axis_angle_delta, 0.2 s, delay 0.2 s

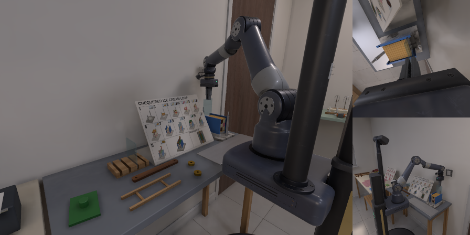R 568 -185 235, -1 0 -100, 100 9 -1, 5. Base. Camera -186 622 385, 78 -57 -25, -59 -81 0

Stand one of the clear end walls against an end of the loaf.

position: 0.0 0.0 -0.8; rotation: 0.28 -0.75 0.60 0.7; gripper: 0.0
base: 0.0 0.0 0.0
